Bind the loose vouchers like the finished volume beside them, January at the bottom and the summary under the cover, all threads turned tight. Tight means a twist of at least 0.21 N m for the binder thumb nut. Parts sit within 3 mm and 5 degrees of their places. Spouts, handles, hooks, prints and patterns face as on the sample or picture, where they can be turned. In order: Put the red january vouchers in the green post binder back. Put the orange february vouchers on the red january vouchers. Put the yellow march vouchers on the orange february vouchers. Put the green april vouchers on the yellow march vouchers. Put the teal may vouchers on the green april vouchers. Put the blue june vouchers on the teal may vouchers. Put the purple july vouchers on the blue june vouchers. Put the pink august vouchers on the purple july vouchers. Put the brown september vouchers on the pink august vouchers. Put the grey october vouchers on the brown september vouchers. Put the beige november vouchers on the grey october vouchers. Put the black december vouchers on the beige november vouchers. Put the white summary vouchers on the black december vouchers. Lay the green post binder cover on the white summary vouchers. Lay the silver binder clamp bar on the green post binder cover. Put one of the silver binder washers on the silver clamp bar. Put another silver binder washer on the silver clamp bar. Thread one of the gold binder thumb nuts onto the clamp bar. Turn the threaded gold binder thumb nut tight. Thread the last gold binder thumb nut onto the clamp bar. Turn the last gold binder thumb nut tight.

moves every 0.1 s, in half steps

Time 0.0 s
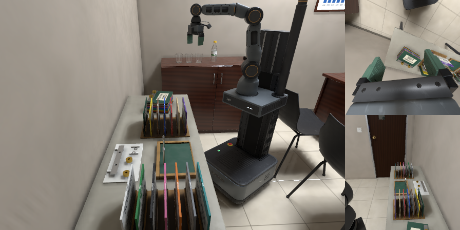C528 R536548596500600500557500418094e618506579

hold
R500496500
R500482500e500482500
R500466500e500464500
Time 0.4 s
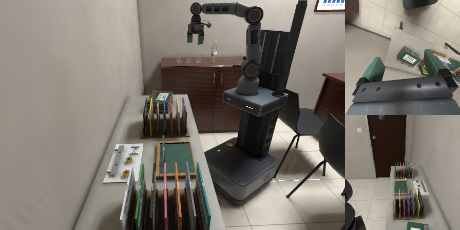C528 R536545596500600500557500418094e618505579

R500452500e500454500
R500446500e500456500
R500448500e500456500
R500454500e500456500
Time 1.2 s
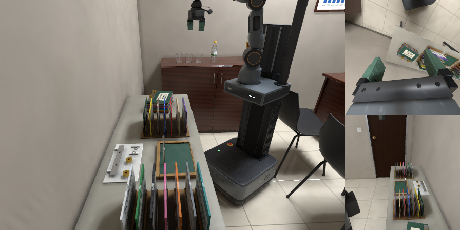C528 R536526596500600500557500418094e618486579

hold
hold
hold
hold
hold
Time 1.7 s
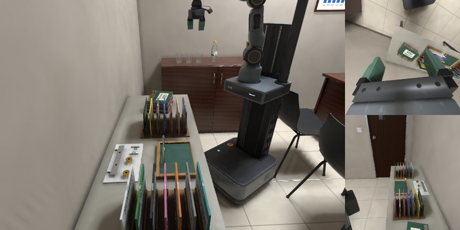C528 R536526596500600500557500418094e619484579

B500500501
B500500506
B500500515
B500500526
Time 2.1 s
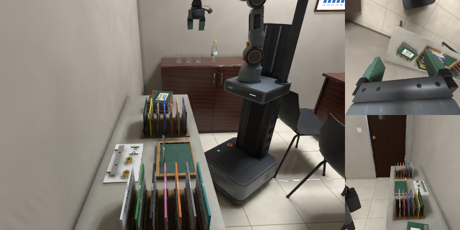C528 R536526593500600500559500419094e619484579

B500500536
B500500544
R499500498 B500500551
B500500558
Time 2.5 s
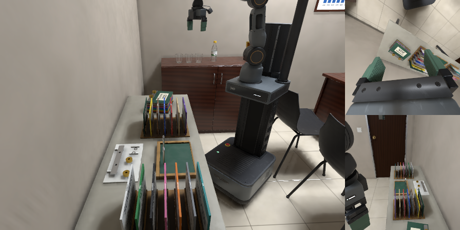C528 R535526579500600500569500428094e620484577

B500500565
R502498499 B500500571
B500500575
B500500579
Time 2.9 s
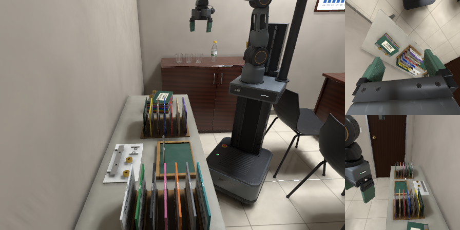C528 R539526558500600500583500444094e622484573

B500500583
B500500585
B500500586
B500500585
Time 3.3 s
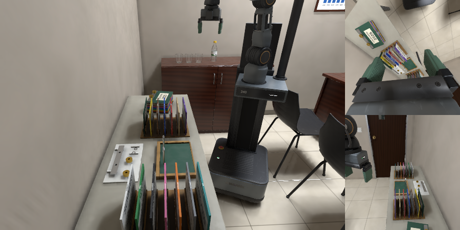C528 R549526534500600500594500466094e626484569

B500500584
B500500581
B500500579
B500500575
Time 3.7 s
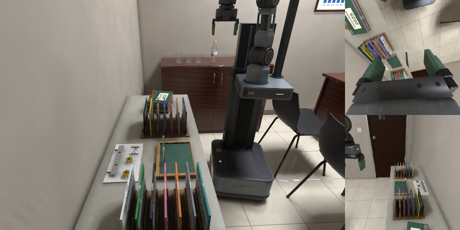C528 R564526515500600500599500489094e630484566

B500500569
B500500562
B500500555
B500500548
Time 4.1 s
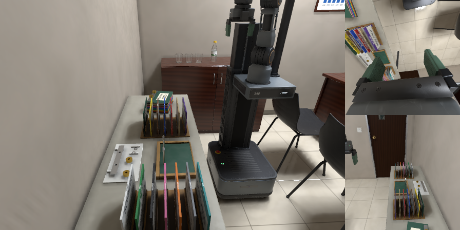C528 R578526502500600500600500506094e634484565

B500500540
B500500531
R498500501 B500500522
B500500512
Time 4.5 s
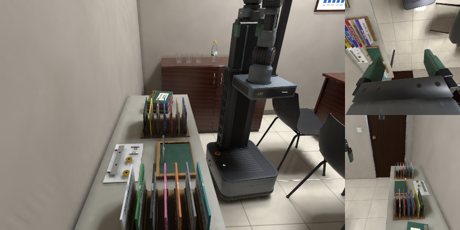C528 R585526498500600500599500515094e636484565

B502500505
B510500500
R499500498 B522500500
B535500500
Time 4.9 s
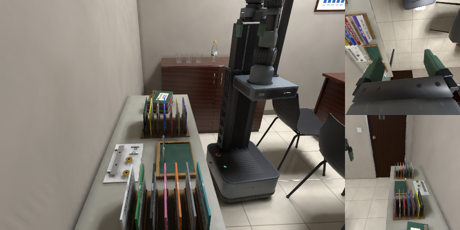C528 R586525492500600500599500515094e637484561

B546500501
B555500501
B562500502
B565500502
